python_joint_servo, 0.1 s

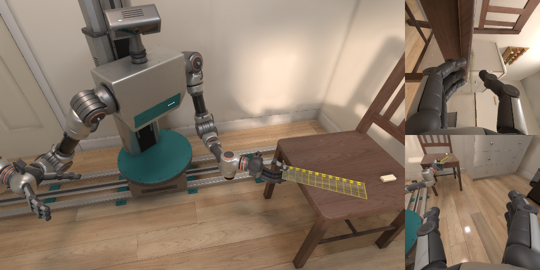R joints -31 24 80 121 -66 92 -146, 259 -491 612, 80 51 -32, 56 -82 10, 126, tips 0 -75 145, 23 74 147, 0 74 147, -23 74 147. L joints 12 0 -27 85 -85 -50 -93, 679 192 457, 92 39 7, -7 -3 100, 25, tips 0 22 145, 23 -21 146, 0 -21 147, -23 -21 147. Torso joints 218. Base. Camera 897 -481 1221, -54 53 -65, 72 70 -3
right.servo_j([-0.546, 0.423, 1.392, 2.111, -1.144, 1.610, -2.556])
right.gripper.move(0.126)
right.move_thumb(0.000, -0.075, 0.145)
right.move_index(0.023, 0.074, 0.147)
right.move_middle(0.000, 0.074, 0.147)
right.move_ring(-0.023, 0.074, 0.147)
left.servo_j([0.209, 0.006, -0.478, 1.478, -1.492, -0.877, -1.628])
left.gripper.move(0.025)
left.move_thumb(0.000, 0.022, 0.145)
left.move_index(0.023, -0.021, 0.146)
left.move_middle(0.000, -0.021, 0.147)
left.move_ring(-0.023, -0.021, 0.147)
torso.move(0.218)
base.move(0.000, 0.000, 0.000)

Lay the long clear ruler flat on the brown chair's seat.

left.servo_j([0.129, -0.025, -0.488, 1.602, -1.428, -0.880, -1.762])
left.gripper.move(0.057)
left.move_thumb(0.000, 0.040, 0.145)
left.move_index(0.023, -0.038, 0.147)
left.move_middle(0.000, -0.038, 0.147)
left.move_ring(-0.023, -0.038, 0.147)
